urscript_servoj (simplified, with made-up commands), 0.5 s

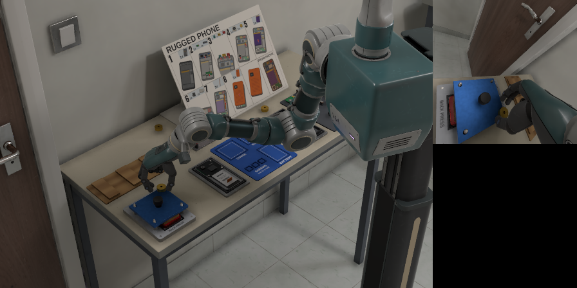R joints -2 21 2 117 5 -82 28, 470 -287 61, -1 -1 -100, 92 -39 0, 32, tips 16 23 125, 24 70 125, 6 71 125, -10 40 66, -21 39 60. Torso joints 760. Base. Camera 743 1048 1205, -25 -76 -60, -94 33 -2
servoj([-0.0265, 0.3745, 0.0400, 2.0392, 0.0787, -1.4358, 0.4905])
rq_move(169)
set_thumb([0.016, 0.023, 0.125])
set_index([0.024, 0.070, 0.125])
set_middle([0.006, 0.071, 0.125])
set_ring([-0.010, 0.040, 0.066])
set_little([-0.021, 0.039, 0.060])
set_torso([0.760])
set_base([0.000, 0.000, 0.0000])

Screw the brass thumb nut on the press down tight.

servoj([-0.0478, 0.3838, 0.0587, 2.0514, 0.0939, -1.4310, 0.4845])
set_index([0.024, 0.071, 0.125])
set_little([-0.021, 0.039, 0.059])
set_base([0.000, 0.000, 0.0003])
